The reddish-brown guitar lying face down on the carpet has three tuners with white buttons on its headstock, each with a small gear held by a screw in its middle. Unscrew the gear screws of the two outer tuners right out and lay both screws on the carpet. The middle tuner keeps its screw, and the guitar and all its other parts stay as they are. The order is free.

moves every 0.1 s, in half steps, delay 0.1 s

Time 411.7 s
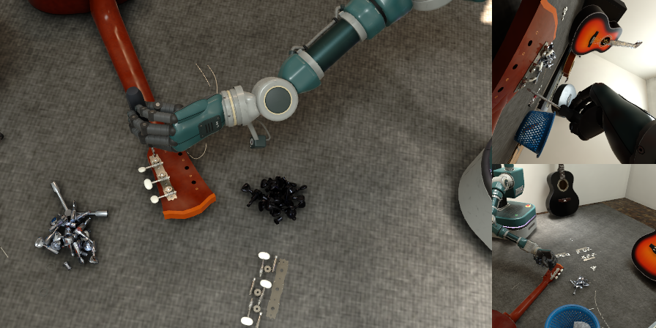C562 R472714381415522547450489414019t504528623i521561625m504563626r487564623l474559609e584672425

R494502497507580487500
R494498497507584487500
R497498495507578487500
R496496497506570490500
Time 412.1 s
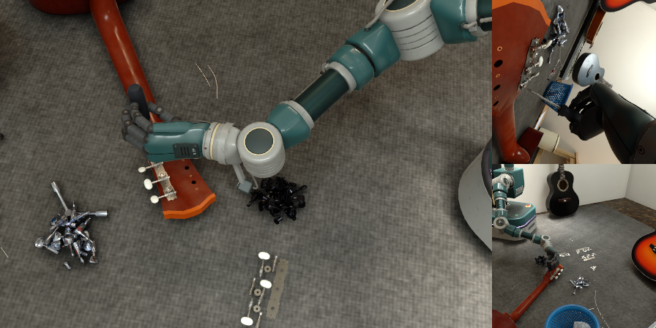C562 R472715382455526585411498454019t504528623i521561625m504563626r487564623l474559609e577680398

R495496498506562490500
R496496497505550493500
R499496498504534495500
R503496501
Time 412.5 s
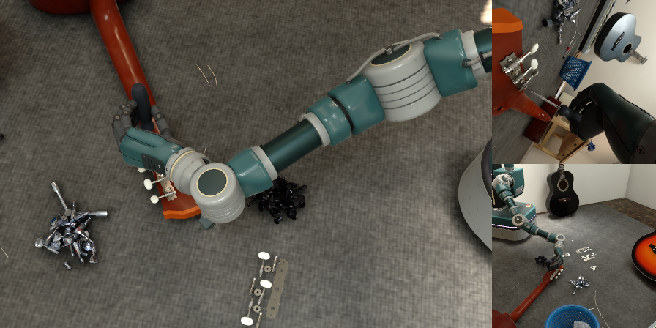C562 R473715382494526596401506492019t504528623i521561625m504563626r487564623l474559609e569673371

R503494501501504502500
hold
hold
hold
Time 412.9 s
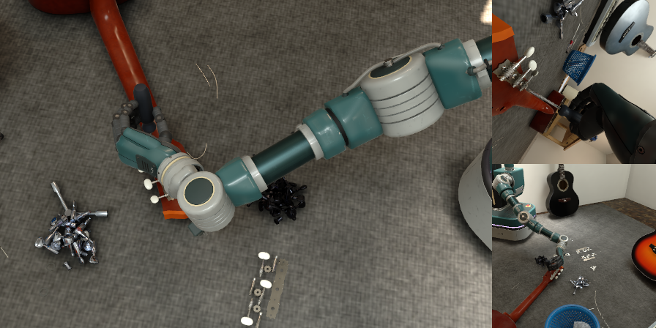C562 R473715382497525597400506496019t504528623i521561625m504563626r487564623l474559609e569672370

R499496503
R498496505
R499498503
hold
R502500499
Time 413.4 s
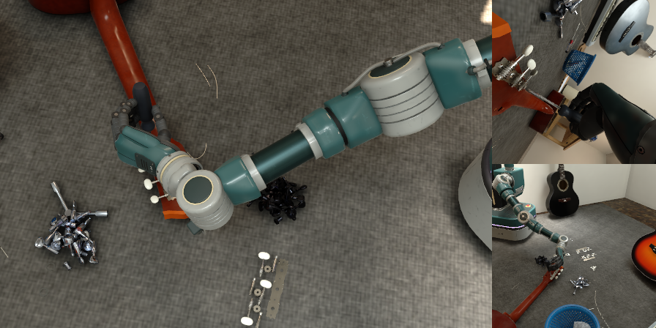C562 R473715383497525597400506496019t504528623i521561625m504563626r487564623l474559609e569672369

hold
R502500499
R502502499
R502502499501502502500
